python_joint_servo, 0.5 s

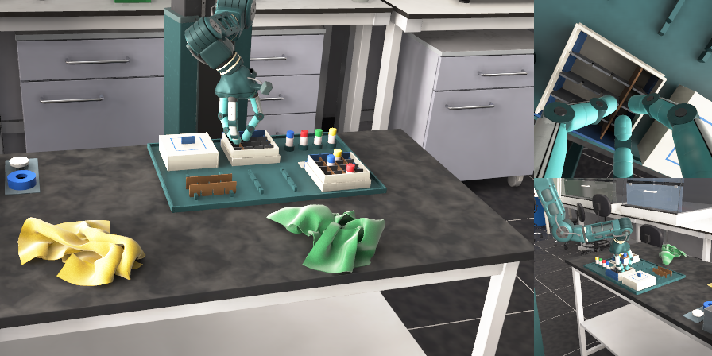R joints 44 9 89 43 -109 65, 391 -179 903, 19 -1 -98, -23 -97 -3, 15, tips 0 -16 152, 13 8 153, -14 8 153. Torso joints 824. Base. Camera 1728 -956 1584, -75 48 -45, 51 86 7
arm.servo_j([0.773, 0.152, 1.556, 0.750, -1.895, 1.140])
arm.gripper.move(0.015)
arm.move_thumb(0.000, -0.016, 0.152)
arm.move_index(0.013, 0.008, 0.153)
arm.move_middle(-0.014, 0.008, 0.153)
torso.move(0.824)
base.move(0.000, 0.000, 0.000)

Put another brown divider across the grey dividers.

arm.servo_j([0.767, 0.192, 1.608, 0.761, -1.727, 1.479])
arm.gripper.move(0.013)
arm.move_thumb(0.000, -0.015, 0.152)
arm.move_index(0.012, 0.008, 0.153)
arm.move_middle(-0.013, 0.008, 0.153)
